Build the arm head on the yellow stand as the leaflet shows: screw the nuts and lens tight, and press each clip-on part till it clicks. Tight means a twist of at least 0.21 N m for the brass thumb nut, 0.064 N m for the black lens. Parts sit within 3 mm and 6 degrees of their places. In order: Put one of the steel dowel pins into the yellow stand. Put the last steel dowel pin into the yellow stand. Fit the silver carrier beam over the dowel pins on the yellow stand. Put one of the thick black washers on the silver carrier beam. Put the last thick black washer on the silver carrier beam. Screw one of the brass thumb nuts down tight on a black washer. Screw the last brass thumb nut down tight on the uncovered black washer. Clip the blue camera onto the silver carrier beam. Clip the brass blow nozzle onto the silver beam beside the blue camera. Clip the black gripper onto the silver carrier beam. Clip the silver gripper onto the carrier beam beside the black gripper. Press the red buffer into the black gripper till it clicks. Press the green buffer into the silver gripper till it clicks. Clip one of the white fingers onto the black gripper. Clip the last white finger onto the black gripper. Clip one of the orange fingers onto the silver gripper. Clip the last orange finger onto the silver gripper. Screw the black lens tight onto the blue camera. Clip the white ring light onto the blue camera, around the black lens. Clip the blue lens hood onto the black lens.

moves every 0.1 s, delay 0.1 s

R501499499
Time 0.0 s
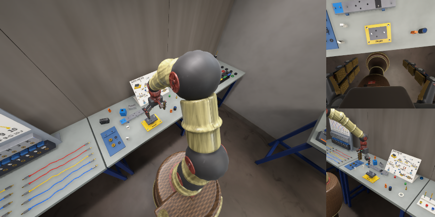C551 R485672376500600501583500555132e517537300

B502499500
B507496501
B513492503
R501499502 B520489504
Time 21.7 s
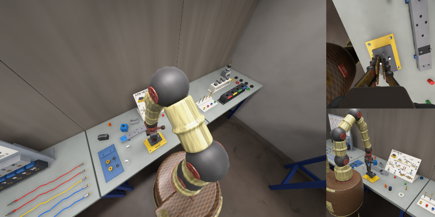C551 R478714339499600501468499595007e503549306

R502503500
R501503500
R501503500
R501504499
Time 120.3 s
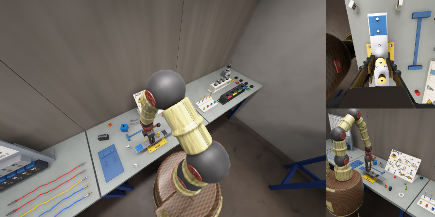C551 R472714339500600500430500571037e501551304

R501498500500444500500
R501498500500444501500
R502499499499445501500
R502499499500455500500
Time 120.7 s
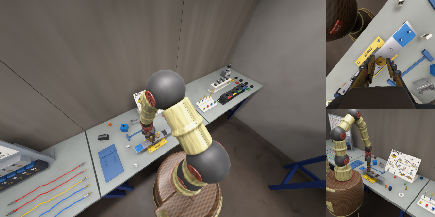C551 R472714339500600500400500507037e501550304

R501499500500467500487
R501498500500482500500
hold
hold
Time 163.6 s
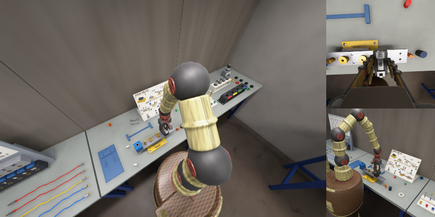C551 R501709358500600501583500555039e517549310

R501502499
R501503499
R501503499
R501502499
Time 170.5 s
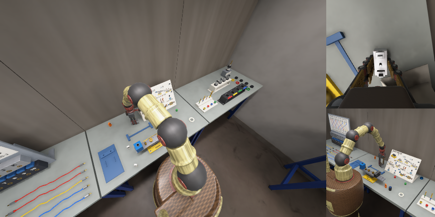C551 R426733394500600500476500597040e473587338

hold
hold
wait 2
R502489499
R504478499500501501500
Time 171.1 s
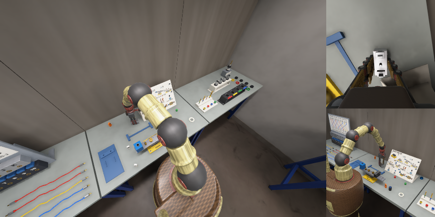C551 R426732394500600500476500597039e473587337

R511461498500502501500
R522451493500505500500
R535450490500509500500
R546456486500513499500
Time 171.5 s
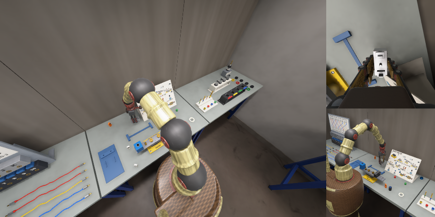C551 R433717392499600501481499598039e483572331

R555464485499518499500
R558469484499522499500
R560475483499525500500
R561477482499527499500
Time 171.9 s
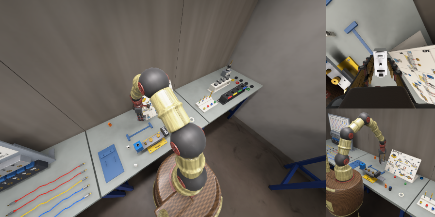C551 R452705387499600501504499600039e493561325

R562477482499529499500
R562477482499529499500
R562477482499528499500
R562477482499527499500
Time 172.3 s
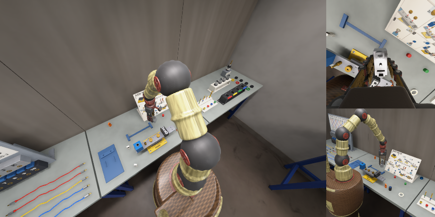C551 R480695379498600501547500588039e512547312

R562481482500526499500
R561488482500524498500
R555501484499519498500
R546514487499514499500
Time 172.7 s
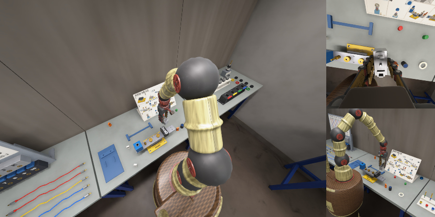C551 R505689372499600501575500566039e523542304

R532530491499509499500
R519538494500505499500
R508534496
R503522498
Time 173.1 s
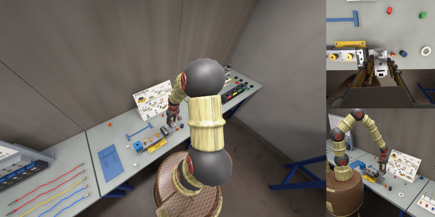C551 R516701369499600500582501557039e524546310

R501510498
hold
hold
hold
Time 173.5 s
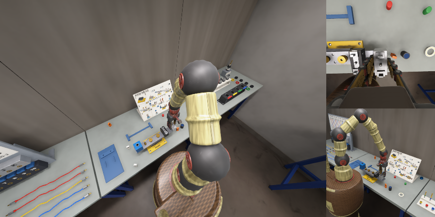C551 R517707369500600501582500557039e525549314

hold
hold
R499498499
hold
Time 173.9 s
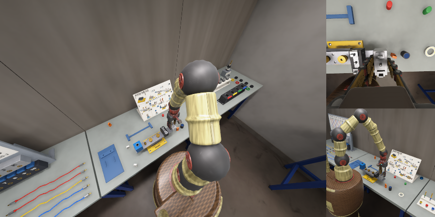C551 R517707369500600501582500557039e524549314

R499497499
hold
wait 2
R500499499
R500500498500501500500
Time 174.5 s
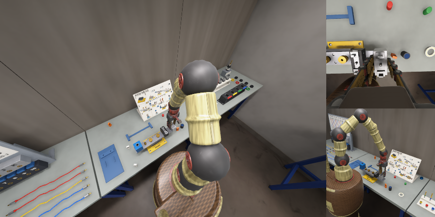C551 R517707369500600501582500557039e524549314

R501502498
R501502498
R500502499
R500502499
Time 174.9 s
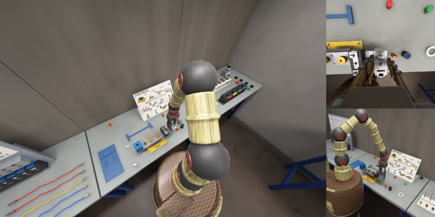C551 R517709369500600500583500556039e524550315

R500503499
R500503499
R500502499
R500502499
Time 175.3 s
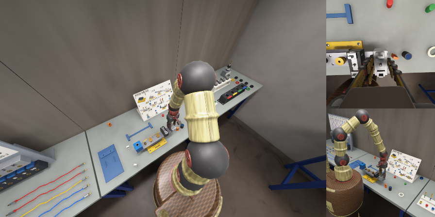C551 R517711369500600500583500556039e524551317

R500502498
R500504498
R500507498
R500509498
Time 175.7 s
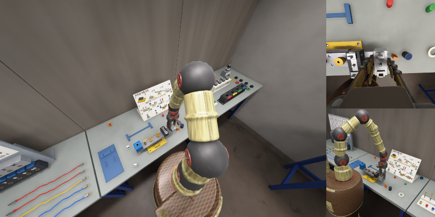C551 R516712370500600501583500556039e523552319

R500509497
hold
R500509498
hold
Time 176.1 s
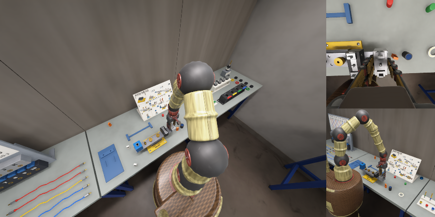C551 R516712370500600501583500556040e523552319

R500498499
hold
hold
hold
hold
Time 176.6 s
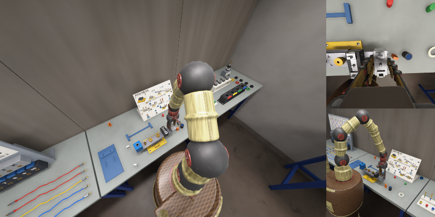C551 R517712369500600501583500556039e523552318

hold
R500499499500500500511
hold
hold
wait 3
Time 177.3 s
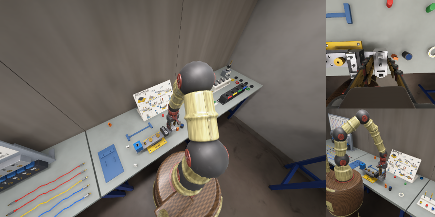C551 R517712369500600501583500556050e524552318

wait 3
R500498499
hold
hold
R501498498
hold
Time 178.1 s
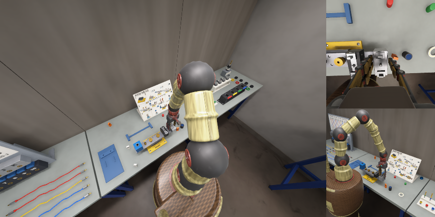C551 R517712369500600501583500556051e524552317

hold
hold
R500489499
R500479500
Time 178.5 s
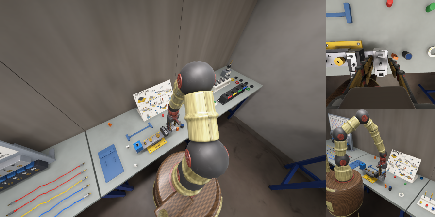C551 R517712369500600501583500556051e524551316

R499468502
R497465505500500500486
R493468516
R489477527
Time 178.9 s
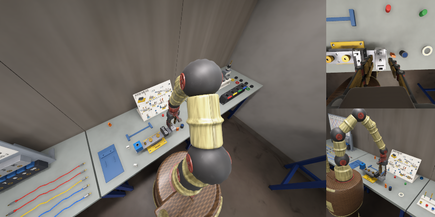C551 R516700370500600501583499556051e524546310

R484493540
R481508549
R480521553
R480528552
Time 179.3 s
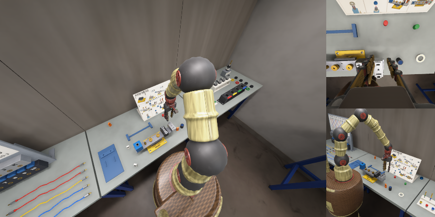C551 R510697386500600500583500556037e521549319

R481533549
R482535547
R484537541
R486537534
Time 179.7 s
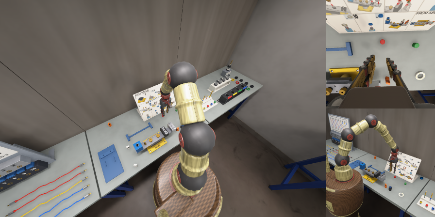C551 R501712409500600499583500556037e515568342

R491531520
R496521508
R499510501
hold
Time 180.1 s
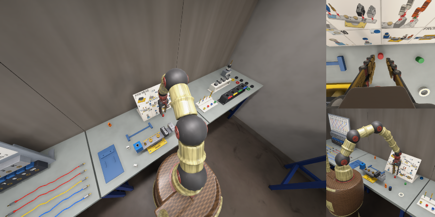C551 R498725416500600500583500556037e513577348

hold
R500510499
R500521499
R500524498
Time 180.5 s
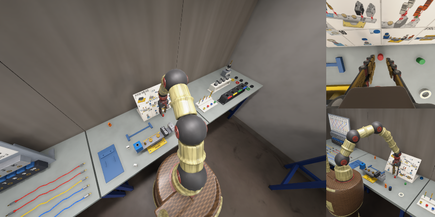C551 R497728417500600500583500556037e512580351

R499516499
R500508498
R500501498
hold
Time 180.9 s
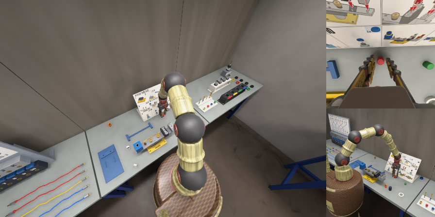C551 R498735417500600501583500556037e512584352

R500498498500500500473
hold
hold
hold
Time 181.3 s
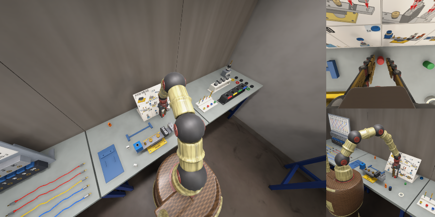C551 R497735417500600501583500556037e512584352

hold
hold
hold
hold
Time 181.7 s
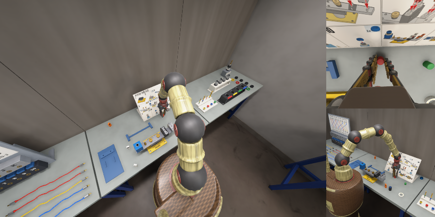C551 R497735417500600501583500556022e512584352

hold
hold
hold
hold
R500489497
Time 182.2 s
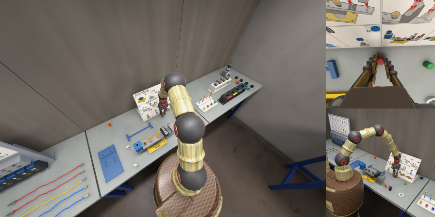C551 R497735417500600501583500556022e512584352

R500478493
R500465482
R501458469
R502454459
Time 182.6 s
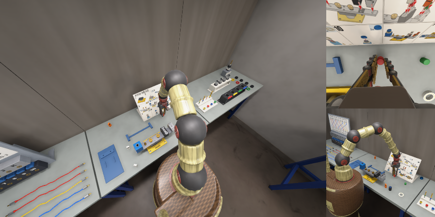C551 R498725412500600501583500556022e513572343

R502455452
R502458448
R502461446
R503463446
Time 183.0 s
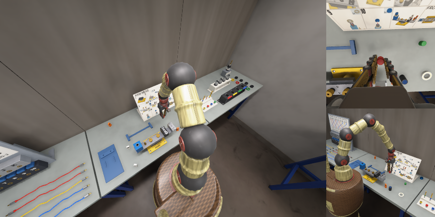C551 R499707393500600502583499556022e516555324

R503464445
R503468444
R503475445
R503490454
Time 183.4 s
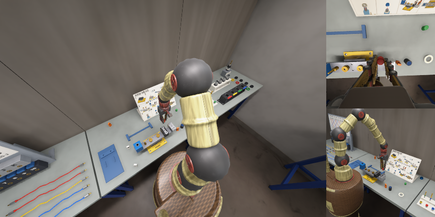C551 R500695373500600502583499556022e519545308

R502504466
R501514481
R501516493
R501510498
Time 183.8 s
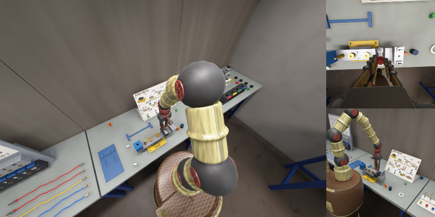C551 R500695359500600501583499556022e520542300

hold
hold
hold
R501499499
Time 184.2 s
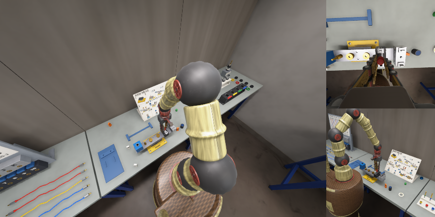C551 R500698358500600501583500556022e519543301

hold
R501500500
R501500500
hold
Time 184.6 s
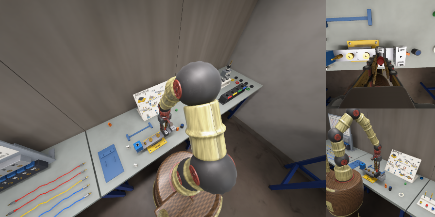C551 R500698358500600501583500556022e519543301

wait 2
R501500500
R501501500
R501503500
R501504499
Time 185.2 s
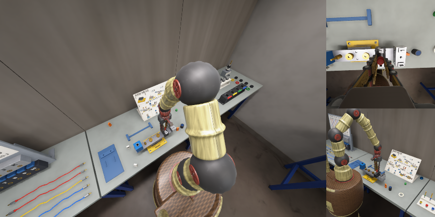C551 R500699358500600501583500556022e519544302

R501505499
R501504499
R501504499
R501504499
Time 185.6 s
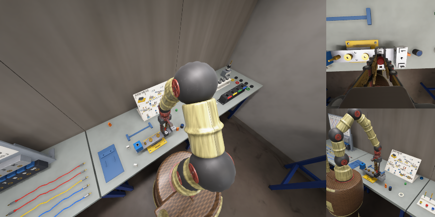C551 R501701358500600500583500556022e519545304

R501505499
R501505499
R501506498
R501508498
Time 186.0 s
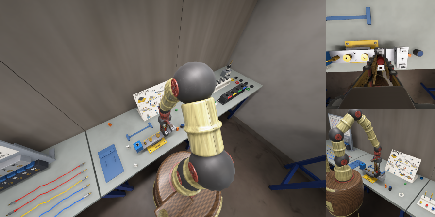C551 R501703359500600501583500556022e518546305

R501509498
hold
R501499500
hold
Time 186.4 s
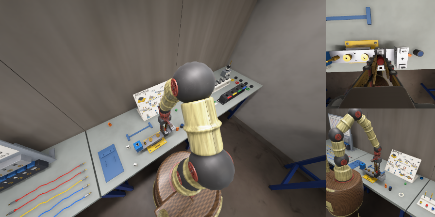C551 R500703359500600501583500556022e518546306

hold
hold
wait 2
R501499500500500500511
hold
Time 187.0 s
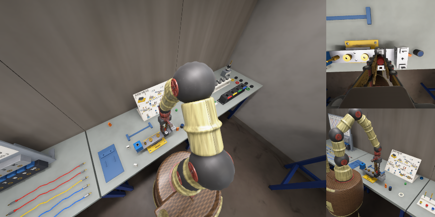C551 R501703358500600500583500556022e518546305

hold
hold
hold
hold
hold
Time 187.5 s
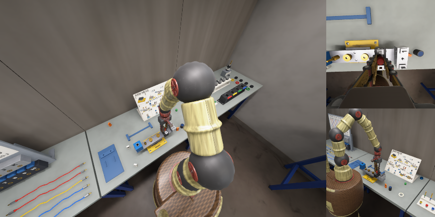C551 R501703358500600500583500556023e518546305

hold
R500499499
hold
hold
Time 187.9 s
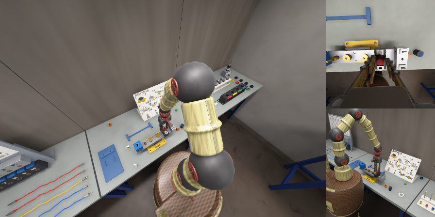C551 R501703358500600500583500556033e518546305

hold
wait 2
R501498499
R501498498
hold
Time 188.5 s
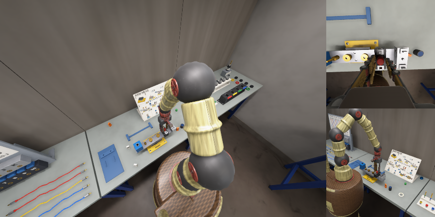C551 R501703358500600500583500556033e518545305

hold
hold
R501489500
R501477500
